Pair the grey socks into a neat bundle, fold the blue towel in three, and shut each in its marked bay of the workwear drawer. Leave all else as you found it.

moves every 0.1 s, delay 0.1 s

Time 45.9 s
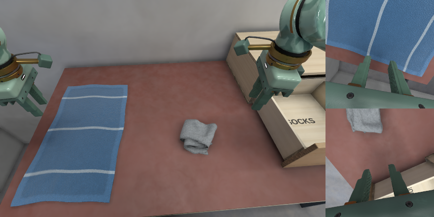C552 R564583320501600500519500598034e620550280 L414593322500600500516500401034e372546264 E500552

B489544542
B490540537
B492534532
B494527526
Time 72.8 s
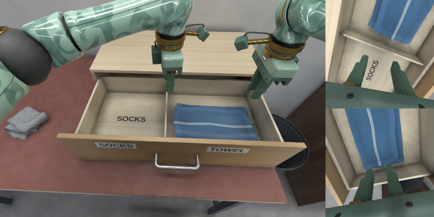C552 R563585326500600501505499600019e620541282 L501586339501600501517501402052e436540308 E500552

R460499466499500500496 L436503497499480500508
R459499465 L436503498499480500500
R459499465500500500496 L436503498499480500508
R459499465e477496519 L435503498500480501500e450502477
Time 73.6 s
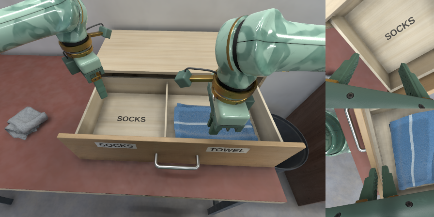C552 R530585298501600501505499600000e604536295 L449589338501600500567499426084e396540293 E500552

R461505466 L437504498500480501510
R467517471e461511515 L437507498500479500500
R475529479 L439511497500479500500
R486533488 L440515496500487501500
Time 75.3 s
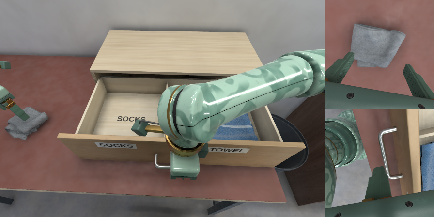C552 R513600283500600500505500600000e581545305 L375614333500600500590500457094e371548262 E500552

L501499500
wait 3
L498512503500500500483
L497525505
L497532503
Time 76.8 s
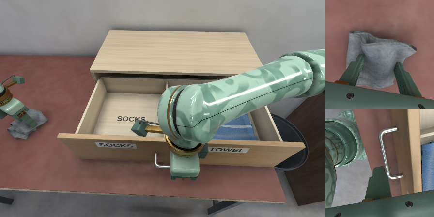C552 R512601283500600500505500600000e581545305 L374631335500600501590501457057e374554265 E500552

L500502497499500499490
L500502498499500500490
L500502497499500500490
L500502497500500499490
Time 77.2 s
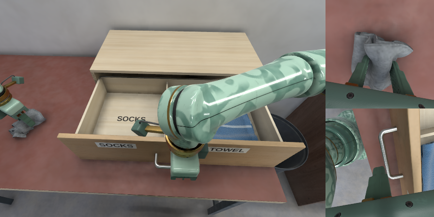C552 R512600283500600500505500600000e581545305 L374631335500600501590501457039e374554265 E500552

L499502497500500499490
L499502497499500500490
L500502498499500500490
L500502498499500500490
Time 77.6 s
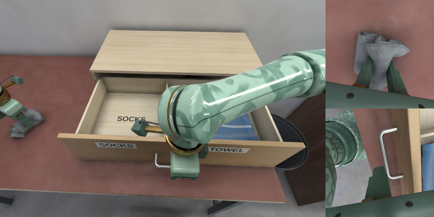C552 R512600283500600500505500600000e581545305 L374630334500600501590500457026e373554264 E500552

L500502498499500500490
L500502498500500500490
L500502499500500500490
L500502499499500500490
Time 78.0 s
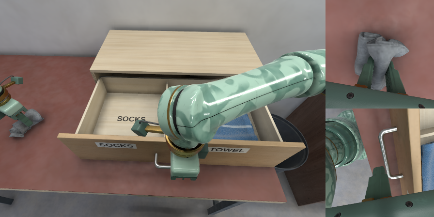C552 R512600283500600500505500600000e581545305 L374630334500600501590500457022e373554264 E500552

L500502499499500500490
hold
hold
L500490498
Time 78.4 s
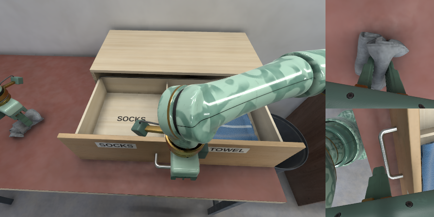C552 R512600283500600500505500600000e581545305 L373630334500600500590500457021e373554264 E500552

L500477498
L500462499
L501451500
L502444500
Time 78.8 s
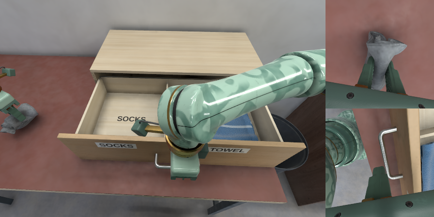C552 R513600283501600500505500600000e581545305 L374618334500600500590500457021e372551262 E500552

L503441499
L512441500
L523445501500499500500
L537456502500496500500
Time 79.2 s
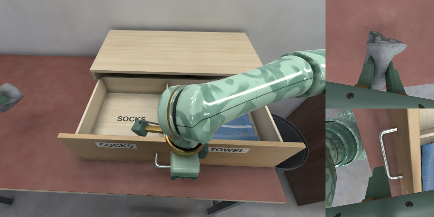C552 R513600283501600500505500600000e581545305 L379591334500600501590500457021e370542262 E500552

L549469502500492500500e506487514
L557483503500491500500e508488517
L560492503500492500500e511493521
L561498503500492500500
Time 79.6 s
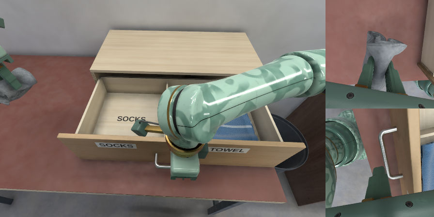C552 R512600283501600500505500600000e581545305 L399582335500600501594500466021e372538266 E500552

L562500503500492499500
L561500503500492499500
L561499503500492499500
L561499503500492500500
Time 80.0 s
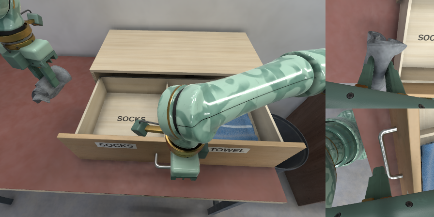C552 R512600283501600500505500600000e581545305 L425582336500600500597500477021e380536278 E500552

L561499503500492500500
L560501503500491499500
L559505503501490499500
L557514503501491500500
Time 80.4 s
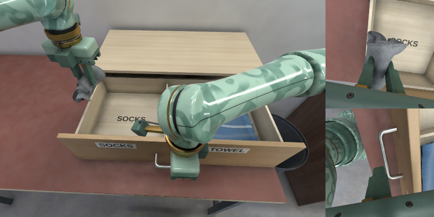C552 R512600283501600500505500600000e581545305 L452582337500600500599500489021e393533291 E500552

L551525503500493499500
L537536502500496499500
L522542501
L509539500
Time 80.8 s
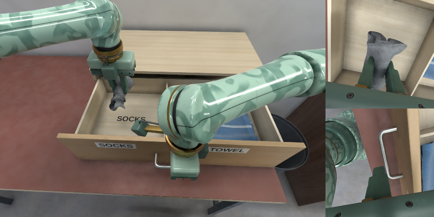C552 R512600283500600500505500600000e581545304 L471595338500600499600500496021e408537300 E500552

L502531500
L500517500
hold
L499500500
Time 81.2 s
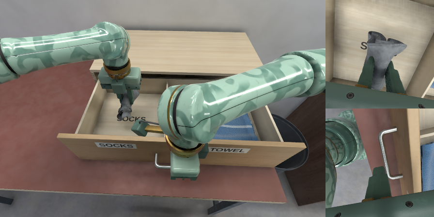C552 R512600283500600500505500600000e581545305 L473606338500600500600500496021e411545301 E500552

L499500499500498500500
hold
hold
L500499500
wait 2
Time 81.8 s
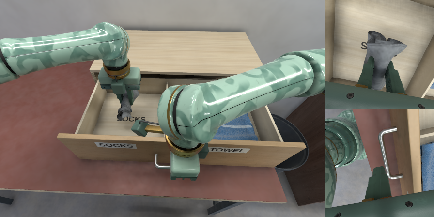C552 R512600283500600500505500600000e581545305 L473606338500600500600500497021e410545301 E500552

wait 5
L500513500
L500527500
L500534499
L500534499e503525497
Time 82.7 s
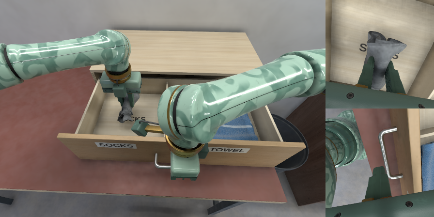C552 R512600283500600500505500600000e581545305 L473613339500600500600500497021e411550301 E500552

L500529500
L500521500501500500510
L500510500501500500505
L500503499500499500520
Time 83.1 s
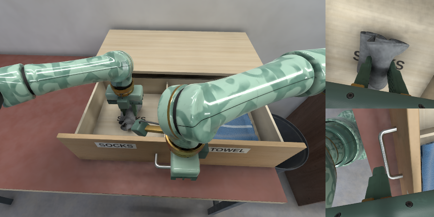C552 R512600283500600500505500600000e581544305 L473624338500600500600500497031e412557300 E500552

L500500499
L500500500500500500538
L500498500
L500495499
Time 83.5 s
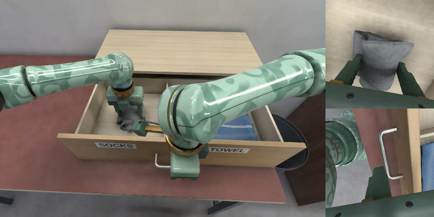C552 R512600283500600500505500600000e581544304 L473625338500600500600500497077e412557300 E500552

L500486497
L499475495
L499461494
L500452492
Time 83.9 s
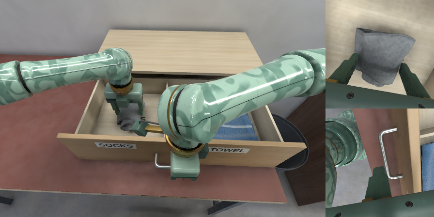C552 R512600283500600500505500600000e581544304 L472617337500600500600500497077e410551300 E500552

L500445491
L500442490
L500447491
L500457493
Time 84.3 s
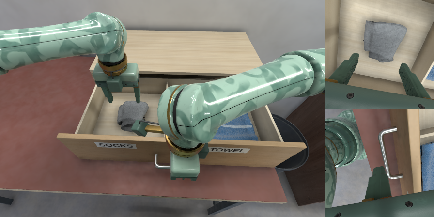C552 R512600283500600500505500600000e581544305 L472593333500600501600500497077e407535300 E500552

L500475496
L500491498
hold
hold
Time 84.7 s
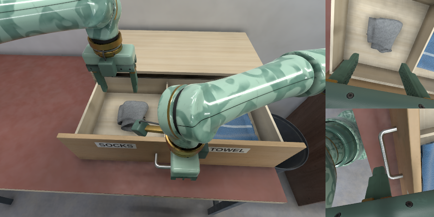C552 R512600283500600500505500600000e581544305 L472584332500600500600500497077e407531300 E500552

hold
hold
R500499509 L485496498
R501499518 L468493496
R501500522e509506497 L455490494
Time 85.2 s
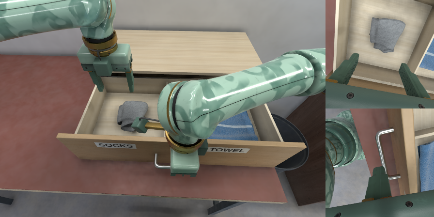C552 R512600286500600500505500600000e581544304 L468583332500600500600500497077e405531298 E500552

R501500523 L450489493
R501499524 L451489493
R501500524 L455490493
R501500530 L463492495
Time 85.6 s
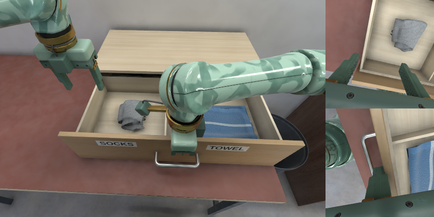C552 R513600296500600499505501600000e584546304 L447579329501600501600499497077e390530288 E500552

R501500536 L472495497
R501500542e501507499 L485497499
R501500545
R501500546
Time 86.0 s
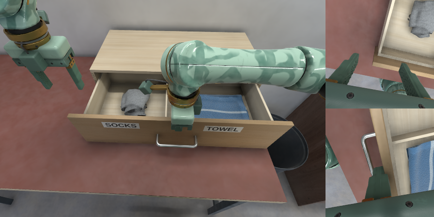C552 R514600312500600499505501600000e585548303 L437577328501600500600499497077e383530281 E500552

R501500546 L500500500
R501500546
R501499546
R501499545
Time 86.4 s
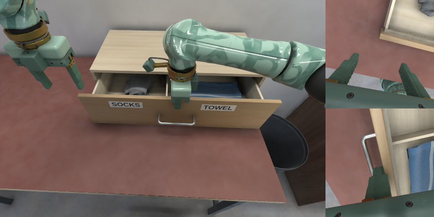C552 R515600334500600499505501600000e580549304 L437577328500600500600500497077e383529281 E500552

R501499544
R501499538
R501499532
R501499524
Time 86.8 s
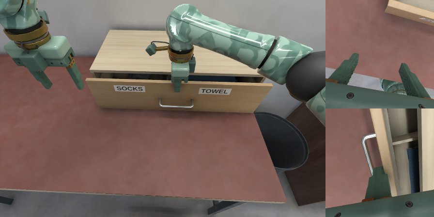C552 R516600349500600499505501600000e573550306 L437577328500600500600500497077e383529281 E500552

R501499518
R500499509
hold
hold
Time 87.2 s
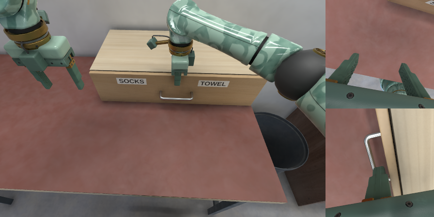C552 R516600356500600500505500600000e568549306 L437577328500600500600500497077e383529280 E500552

hold
hold
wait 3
R500500500
R500500499500500501515
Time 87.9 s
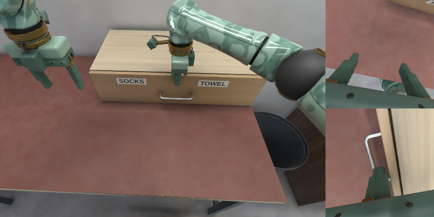C552 R516600356501600500505500600000e568549306 L437577328500600500600500497077e383529280 E500552

R500496492
R501491482500500500536
R507485473
R514480468500500500535
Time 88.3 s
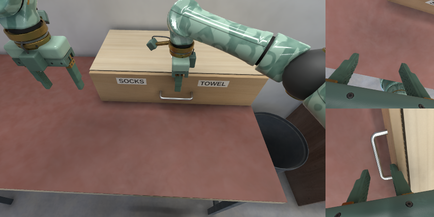C552 R517597349500600501505499600038e574548305 L437577328501600500600499497077e383529280 E500552

R525477468
R534474472499500500529e541486490
R536475477 Le500504501
R535477482499500500513
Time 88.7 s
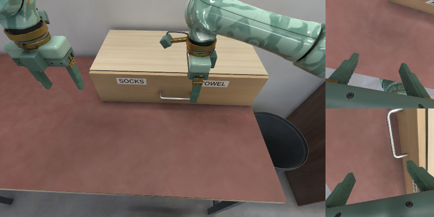C552 R527588338500600501505499600097e587543303 L437577328500600500600500497077e383529280 E500552

R530482486
R524485489
R515491492
R506497497
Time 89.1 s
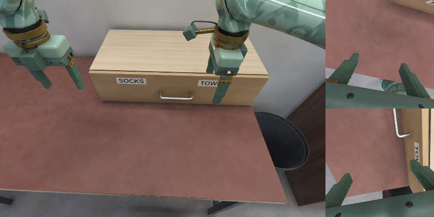C552 R539580332499600501505499600110e600538297 L437577328500600500600500497077e383530281 E500552

R501499500
hold
hold
hold
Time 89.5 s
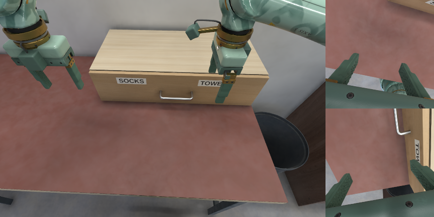C552 R540580332500600500505500600110e602537297 L437577328500600500600500497077e383530280 E500552

hold
hold
hold
hold
